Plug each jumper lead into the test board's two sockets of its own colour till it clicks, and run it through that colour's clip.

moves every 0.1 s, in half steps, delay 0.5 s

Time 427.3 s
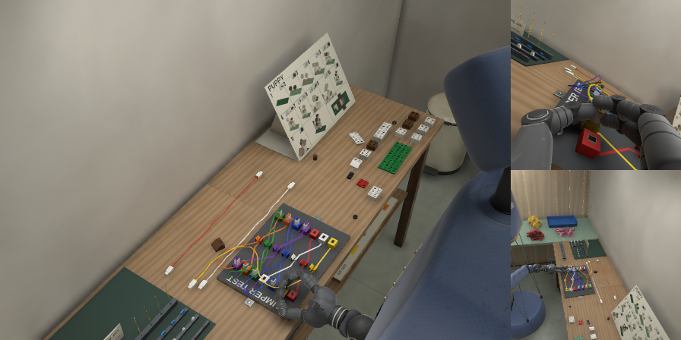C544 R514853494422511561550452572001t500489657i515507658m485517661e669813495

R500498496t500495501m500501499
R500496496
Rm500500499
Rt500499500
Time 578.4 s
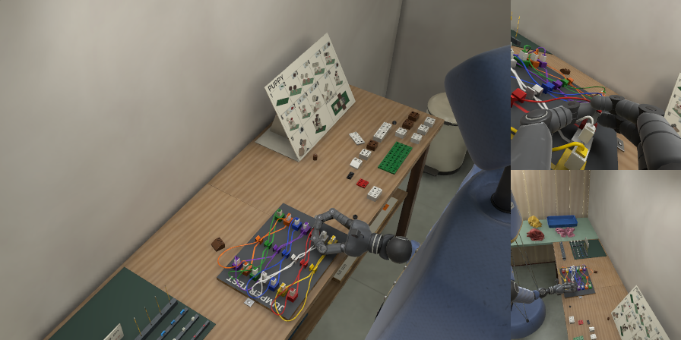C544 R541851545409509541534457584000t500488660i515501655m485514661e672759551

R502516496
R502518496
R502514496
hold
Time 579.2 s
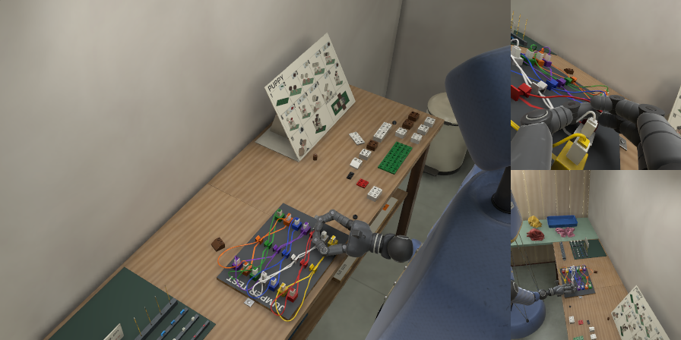C544 R542853545407508537530457585000t500489660i515502655m485514662e673759551

R502498496t500503496i500507503m500493496
Rt500495498i500514504m500501498
Rt500493499i500516505m500502498
Rt500493500i500511503
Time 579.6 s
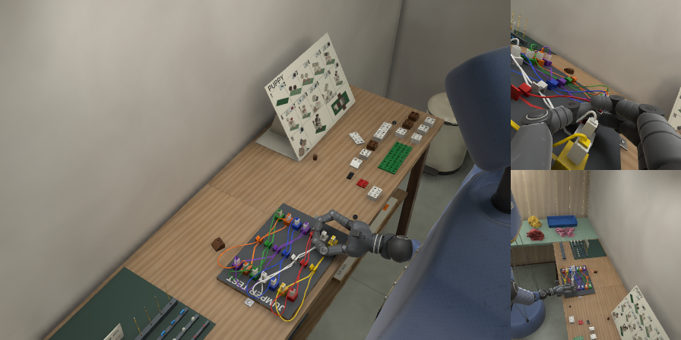C544 R542852545408509537530457585000t500489660i515501655m485514662e673758552

Rt500495500i500504501
Rt500496500m500500498
Rt500495500i500502500m500502498
R502496496
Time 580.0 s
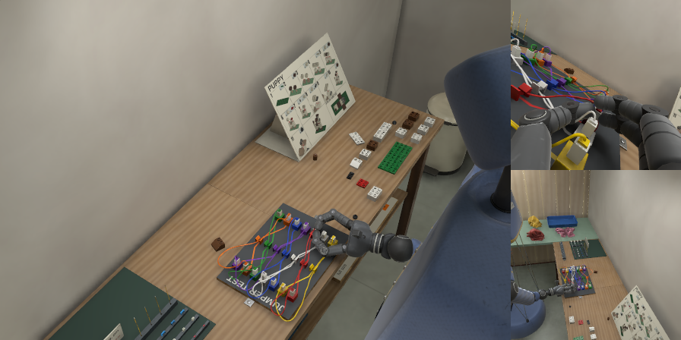C544 R542852545407509537530457585006t500485658i515512659m485516661e673758552

R502494496
Rm500500501
R499496497
hold
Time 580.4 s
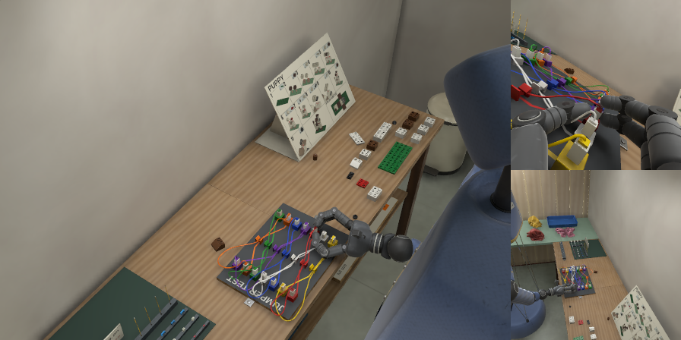C544 R542853545407509537530457585015t500480658i515517660m485518660e673758552

Rt500501500
R502494496t500500501i500502500m500501500
R512484492
R525468489
R529442489t500501500
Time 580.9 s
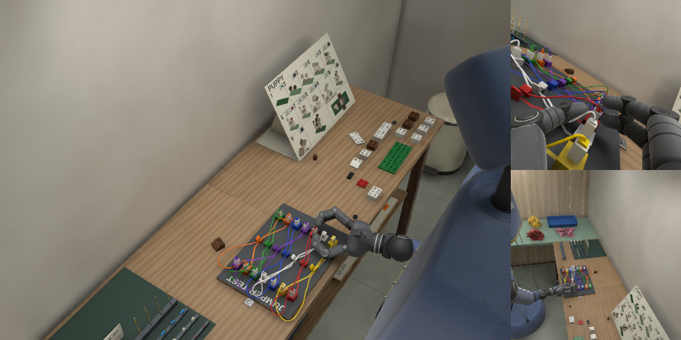C544 R542852545407509537530457585019t500477658i515518660m485519660e673758552

R527418499t500497499i500504500m500504500
R533406530t500487500i500512500m500513500
R542406562t500484505i500520509m500520509e564398509
R548412585t500484509i500516509e566390503
R547416591i500510507e567398492
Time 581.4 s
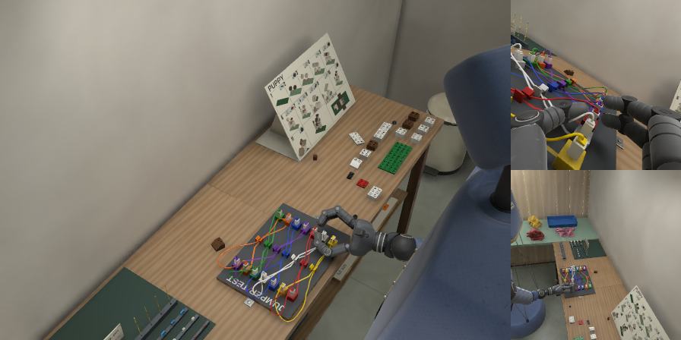C544 R545848543408509537530457585020t500477659i515520660m485520660e679753552

R547418591e568402484
R546420588t500499501e562412479
R538432572i500501500
R527452552
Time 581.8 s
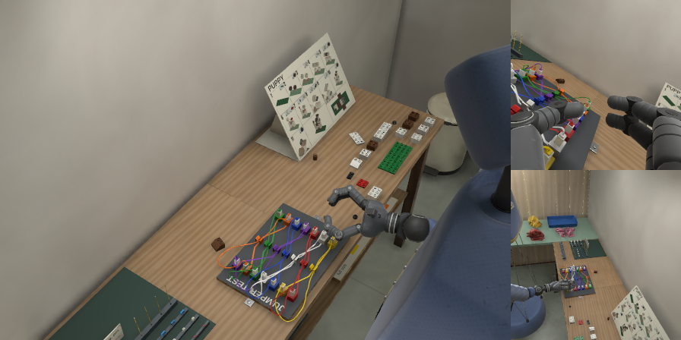C544 R553828552408509537530457585047t500465662i515534665m485534665e692733553

R515474526
hold
hold
hold
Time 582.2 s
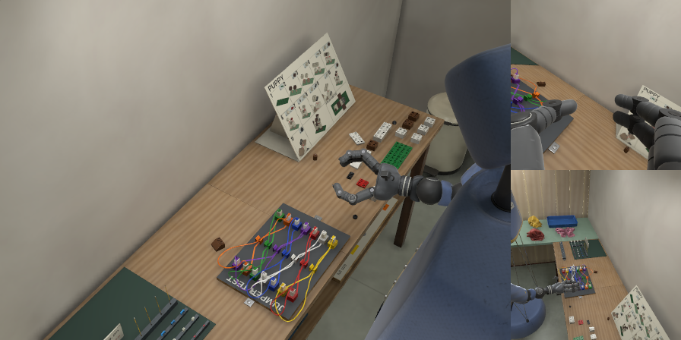C544 R563812572407509537530457585059t500458668i515540669m485540669e706714549

hold
hold
hold
hold
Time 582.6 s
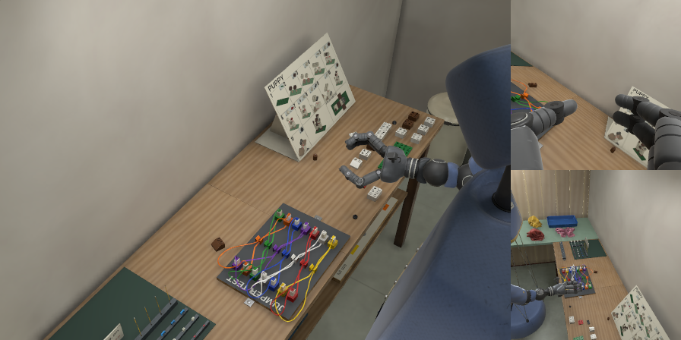C544 R566807577407509537530457585060t500458668i515540669m485540669e708710548

hold
hold
hold
hold
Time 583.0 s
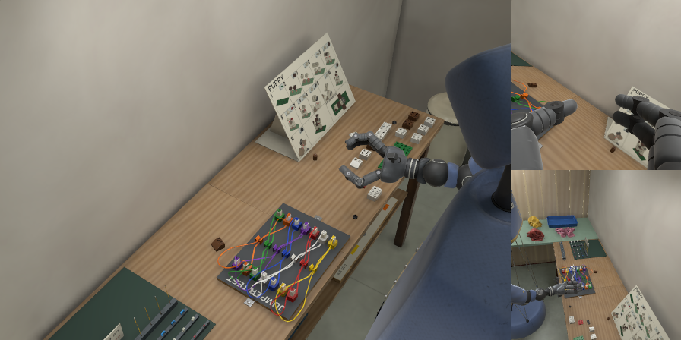C544 R566807577407509537530457585060t500458668i515540669m485540669e708710548

hold
hold
hold
hold
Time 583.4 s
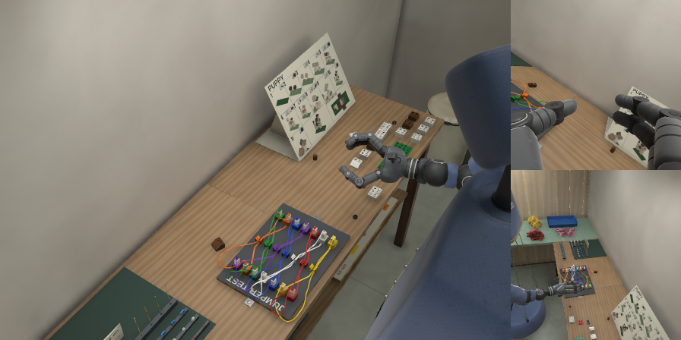C544 R566808577407509537530457585060t500458668i515540669m485540669e708711548

done
